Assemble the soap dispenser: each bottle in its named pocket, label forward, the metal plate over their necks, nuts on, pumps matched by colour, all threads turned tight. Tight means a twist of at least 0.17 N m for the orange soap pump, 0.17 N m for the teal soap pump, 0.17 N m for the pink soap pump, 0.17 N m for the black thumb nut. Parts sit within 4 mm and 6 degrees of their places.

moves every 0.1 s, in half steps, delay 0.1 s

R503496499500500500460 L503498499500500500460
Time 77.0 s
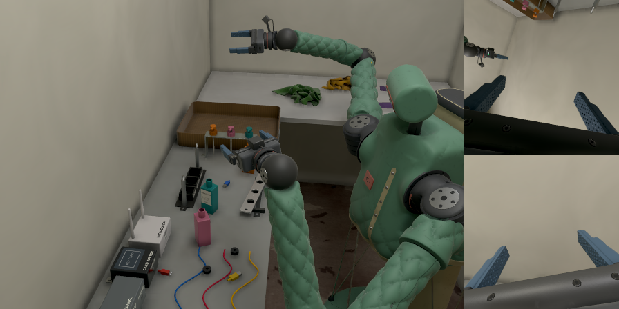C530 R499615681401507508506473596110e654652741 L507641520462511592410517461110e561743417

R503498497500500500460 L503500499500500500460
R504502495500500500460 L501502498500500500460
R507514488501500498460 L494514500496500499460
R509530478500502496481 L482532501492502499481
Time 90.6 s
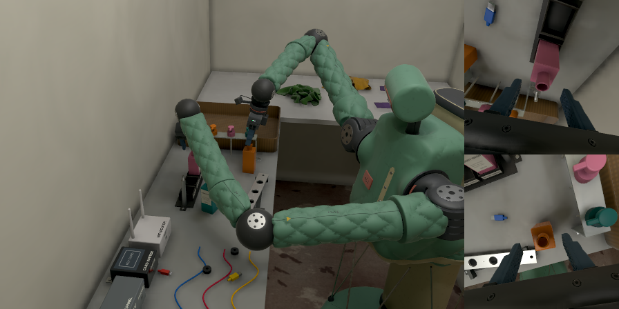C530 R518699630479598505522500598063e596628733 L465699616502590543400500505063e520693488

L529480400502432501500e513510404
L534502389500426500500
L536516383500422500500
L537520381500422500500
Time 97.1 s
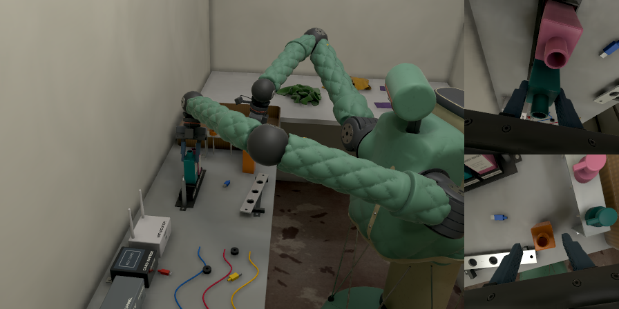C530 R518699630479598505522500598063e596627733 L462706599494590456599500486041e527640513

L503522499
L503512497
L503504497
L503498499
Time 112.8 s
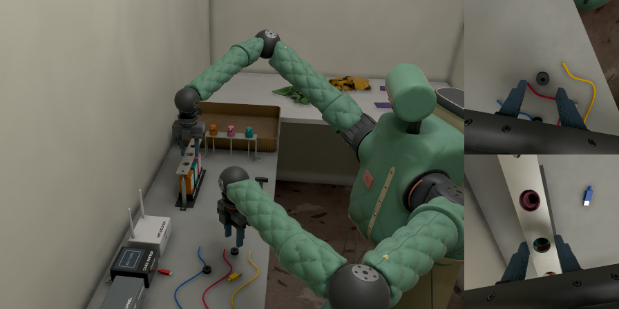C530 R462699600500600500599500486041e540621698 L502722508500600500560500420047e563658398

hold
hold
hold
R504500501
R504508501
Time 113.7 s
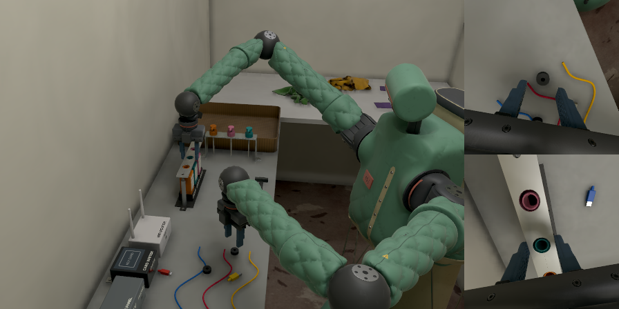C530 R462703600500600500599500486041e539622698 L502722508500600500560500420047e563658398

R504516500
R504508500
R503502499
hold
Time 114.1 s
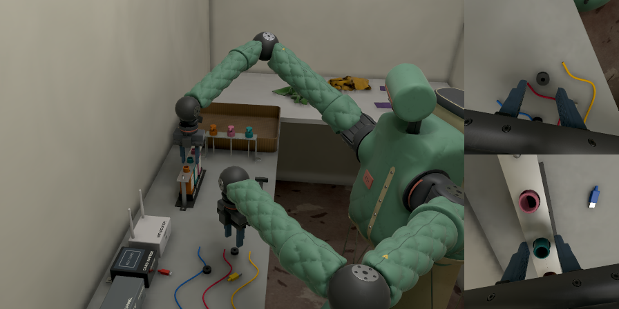C530 R462707600500600500599500486041e538623698 L502722508500600500560500420047e563658398

hold
R503496497
hold
R503496499500500500511
hold
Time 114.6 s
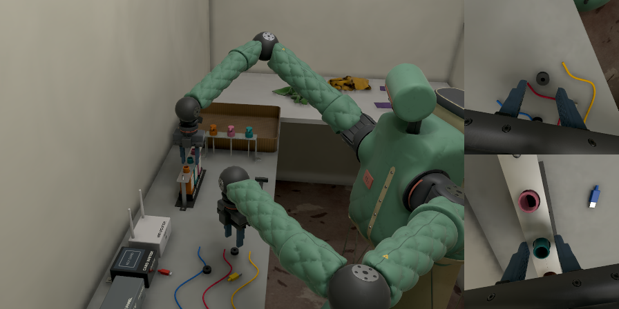C530 R462707600500600500599500486041e538623698 L502722508500600500560500420047e563658398

hold
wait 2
R503494499
R503488499
R503474499
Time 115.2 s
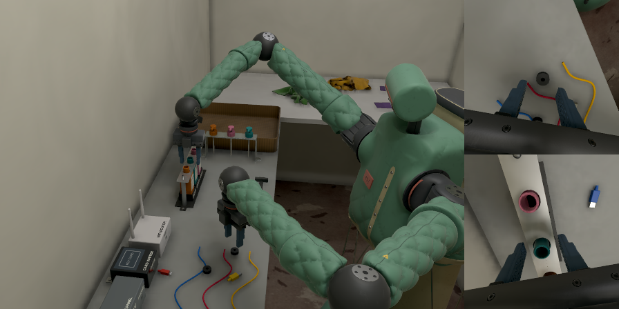C530 R462707600500600500599500486052e538623698 L502722508500600500560500420047e563658398

R504460501
R509450516502500501500
R517446537503500503500e521504523 L503498499
R525454566504500506500 L503500499
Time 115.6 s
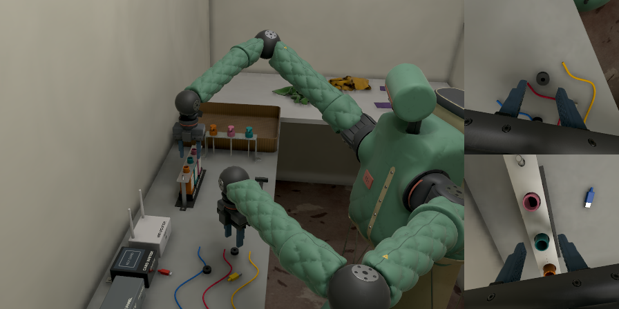C530 R462700602500600500599500486052e541621699 L502722508500600500560500420047e563658398

R533464591507500509500 L504506500
R538474605507500514500 L504522500
R541478609509500514500 L503536497
R540484611511500515500e567568574 L503540497
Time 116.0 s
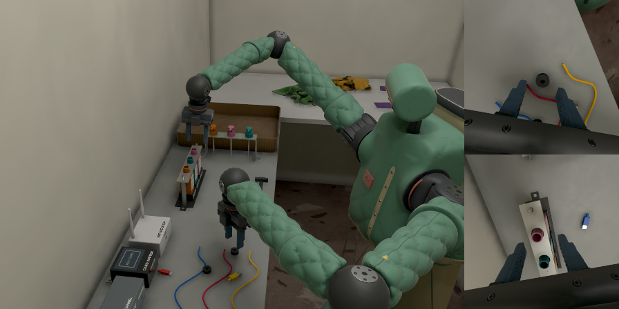C530 R467693617494600504599506486052e554627714 L502723509500600500560500420047e563660398

R539486613511500515500e567586574 L503538497
R539488613511500515500e567600570 L503526499
R539486613511500515500e564614562 L501510498
R538486610509500514500
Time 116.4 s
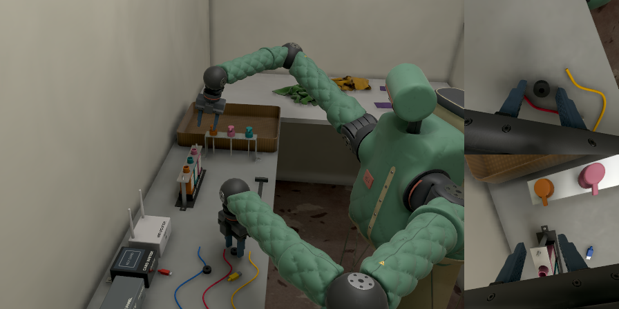C530 R476690644481598511597520488052e571646732 L502732508500600500560500420047e562664398

R539488608509500514500 L503498499499502502460
R538488605512502513500 L503498499500502500460
R538488605512502513500 L501498498500500500460
R536488598510500513500e535642505 L501498498500500500468
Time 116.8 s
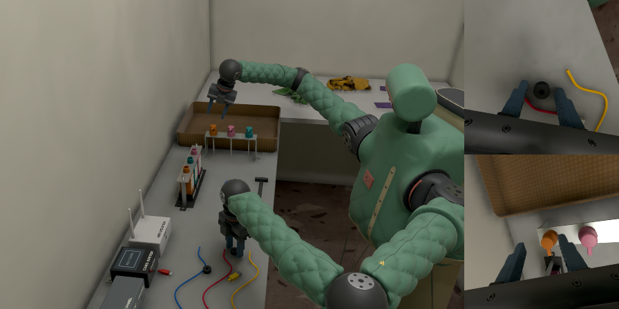C530 R484687667471594517594531489052e584680742 L503733508500600500560500420033e562664398

R533490591507500509500 L503498499
R527490573
R520492551504502501500e522534500
R514494529e518506503
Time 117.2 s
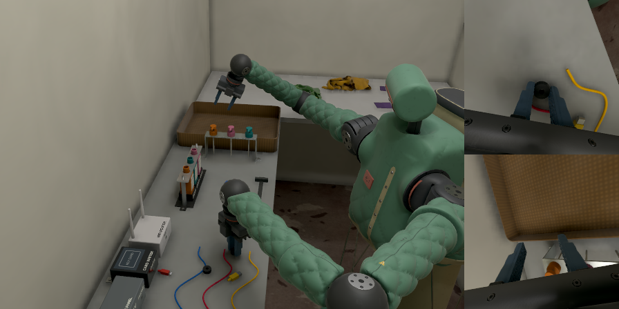C530 R491686686464591520592538490052e590707741 L502733508500600500560500420024e562665398

R507494514502500501500e513496505
R503494503e505492504
Re499494502
R503496499
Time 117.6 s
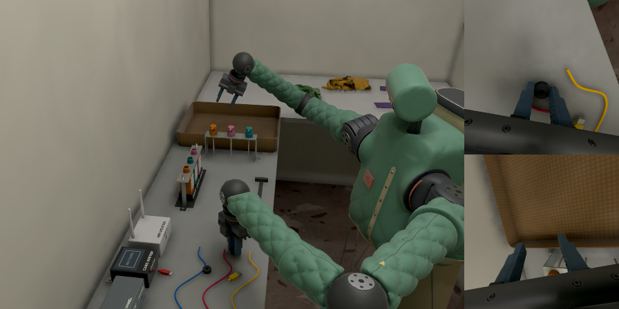C530 R492686691464591522592539491052e593708742 L502733508500600500560500420024e562664398

hold
hold
L503496499
L503492499
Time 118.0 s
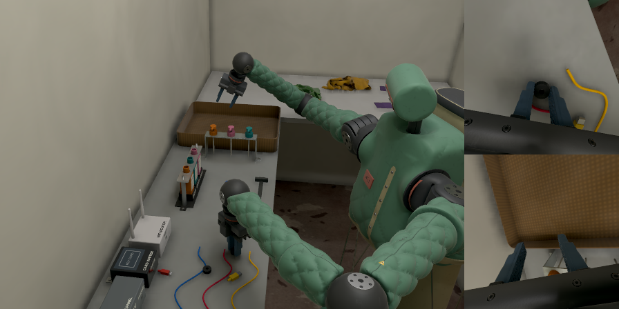C530 R492686691464591522592539491052e593709742 L502733508500600500560500420024e562664398

L503478499502498501500
L502460501
L499436508500496500500e492468514
L496420522498490499500e483456526
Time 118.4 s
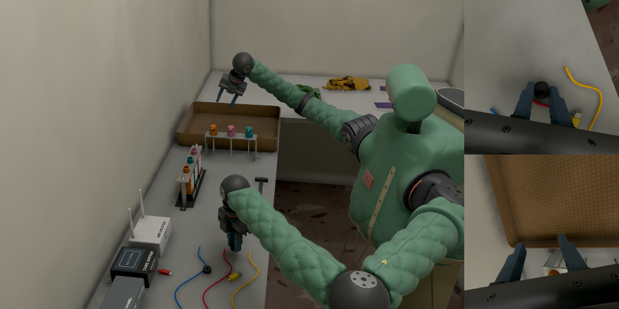C530 R492686691464591522592539491052e593708742 L502727508500600501560501420024e563663397

L488414547500484500500e467454545
L481420570500480500500e454454561
L476434587500476500500
L471450600500474500500
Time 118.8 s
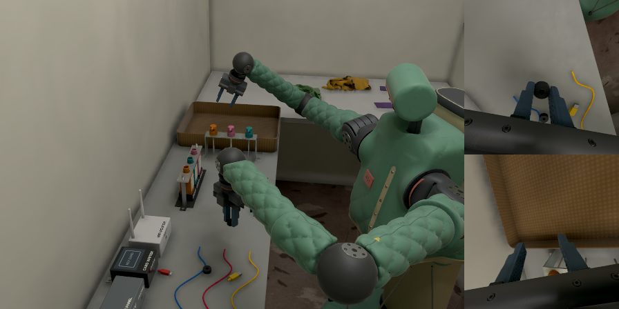C530 R492686691464591522592539491052e593708742 L499710520500600500570500429024e557652406

L468464608500474500500
L469474610502472501500
L469480610501472503500
L469484610501474503500
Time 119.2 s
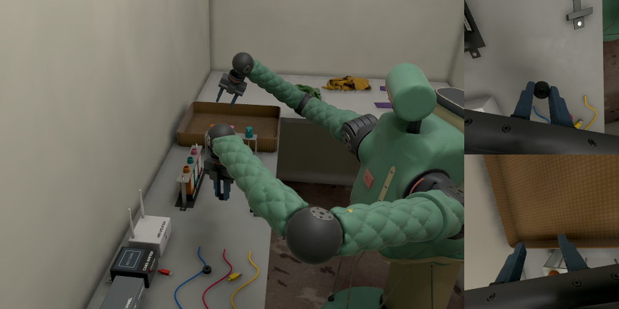C530 R492686691464591522592539491052e593708742 L492703544501600500583499445024e545645425

L469486610501474503500
L468486612502474501500
L468486612500474500500
L469488610500474500500
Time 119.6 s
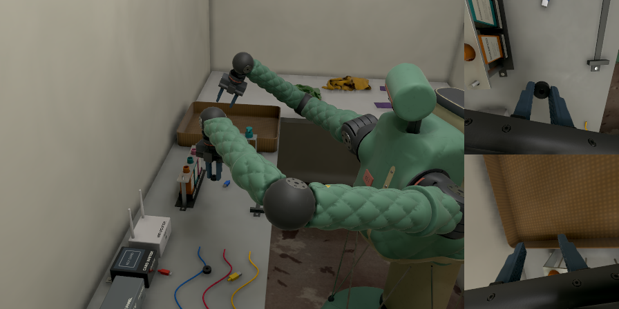C530 R492686691464591522592539491052e593708742 L484701568501600500592500461024e534642448

L469486615501474503500
L468486612501474503500
L470486608501474503500
L470488608502474501500
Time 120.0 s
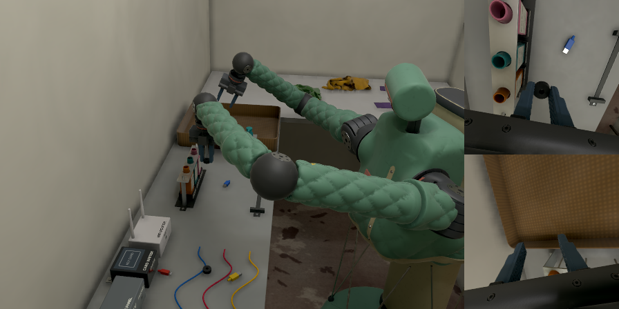C530 R492686691464591522592539491052e593708742 L478699590500600500598500478024e528640473

L469486610502474501500
L467486610501476503500
L471486600501482503500
L476488587499488502500
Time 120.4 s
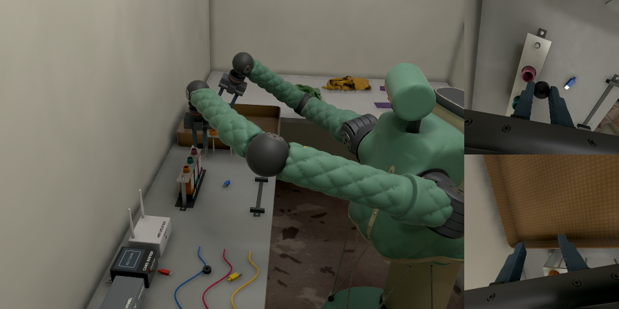C530 R492686691464591522592539491052e593708742 L470697617500600500600500499024e526640499

L481490568
L487492544501498503500
L492494525
L498494510
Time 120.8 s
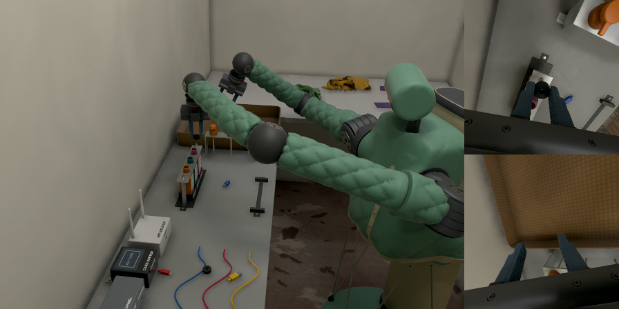C530 R492686691464591522592539491052e592707742 L466695630500600500600500503024e528641518

L501496503
hold
hold
hold
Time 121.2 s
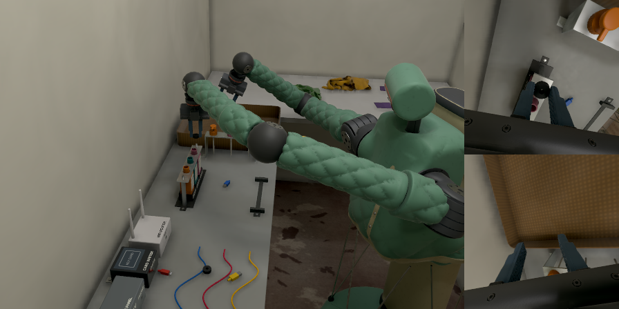C530 R492686691464591522592539491052e592707742 L465695631499600500600501503024e528641520

hold
hold
hold
L503496497
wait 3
L503498497
L504502495
L504510489500496500500
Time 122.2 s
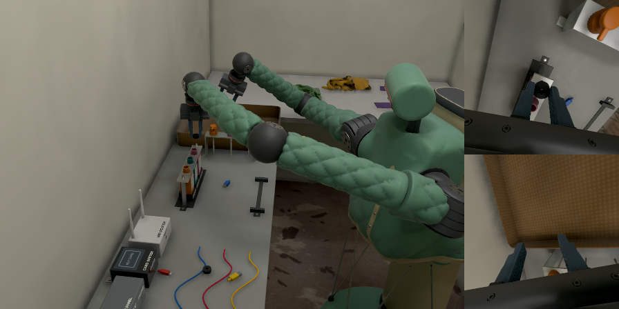C530 R492686691464591522592539491052e592707742 L465695631499600500600501503024e528641519

L505516487501492498500
L504520489501492498500
L504522495
L503520497500498500500
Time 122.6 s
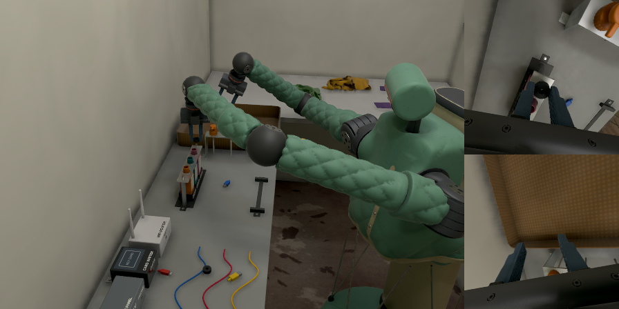C530 R492686691464591522592539491052e592707742 L466699629500600500600500507024e527643517

L503518497
L503510497
L503504499
hold
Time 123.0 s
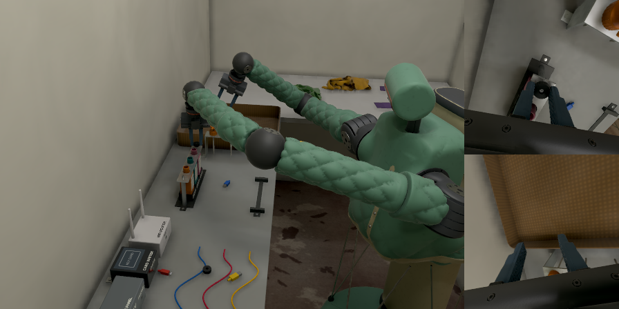C530 R492686691464591522592539491052e592708742 L466703629500600500600500508024e526644516

hold
hold
L503502497500524500500
L503502497500552500500
L503502497500582500500
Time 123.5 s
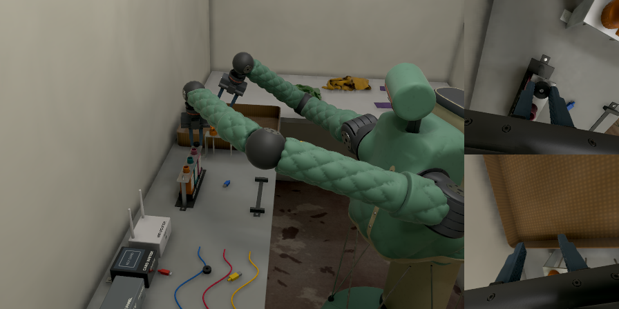C530 R492686691464591522592539491052e592707742 L466703629500600500600500501024e526645517

L503502497500604500500
L503500497500612500500
L503500497500612500500
L503500497500612500500
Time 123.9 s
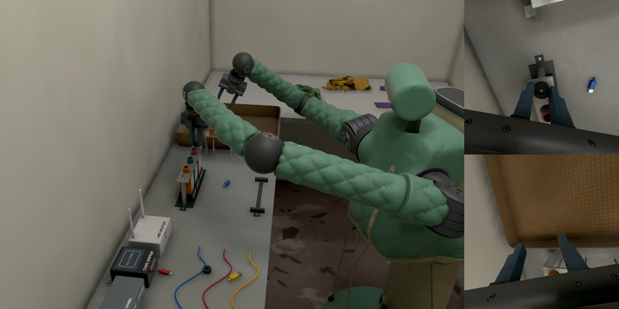C530 R492686691464591522592539491052e592707742 L466703629500600500578500437024e525649516

L503500497500612500500
L503500497500608500500
L503500497500610500500
L503500497500612500500
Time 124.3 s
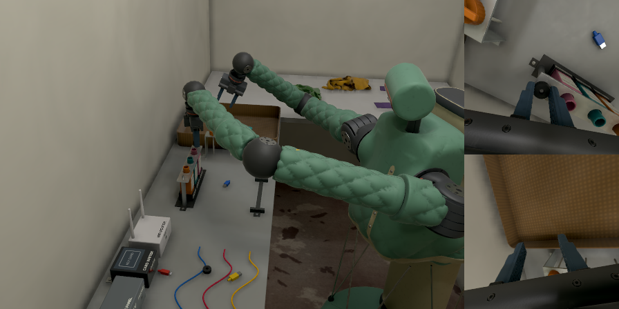C530 R492686691464591522592539491052e592707742 L466703629500600500508500400024e524652516

L503500497500612500500
L503500497500610500500
L503500497500610500500
L503500497501612498500
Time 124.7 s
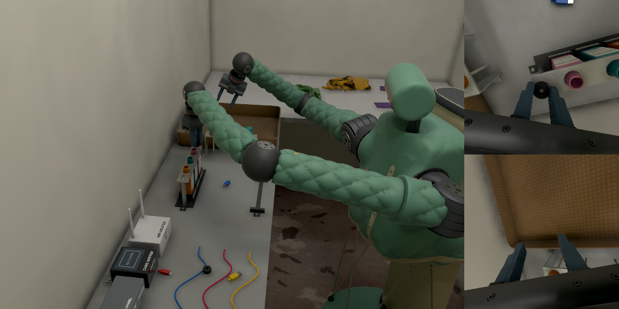C530 R492686691464591522592539491052e592707742 L466703629500600500433500426024e524655516

L503500497501612498500
L503498497500612500500
L503498497501610498500
L503498497501610498500
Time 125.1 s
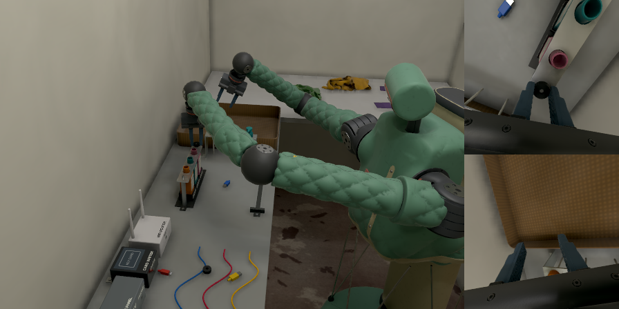C530 R492686691464591522592539491052e592707742 L466703629500600500400500498024e523658516

L503498497500612500500
L503498497500610500500
L503498497501610498500
L503498497500610500500
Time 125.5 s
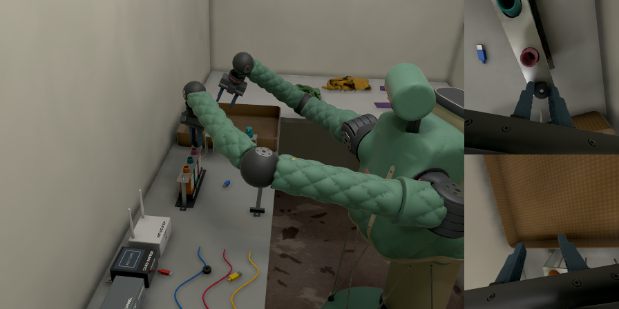C530 R492686691464591522592539491052e592707742 L466703629500600500429500571024e523660516

L503498497500610500500
L503498497500610500500
L503498497500608500500
L503498497500590500500
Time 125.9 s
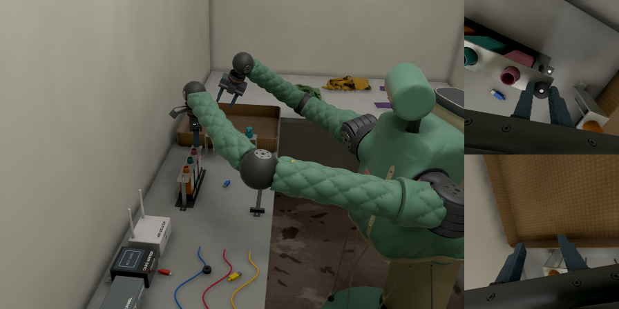C530 R492686691464591522592539491052e592707742 L466703629500600500493500600024e522661515

L503498497500566500512
L503498497500518500500
L503496497500468500500
L503494499500426500500e504490521
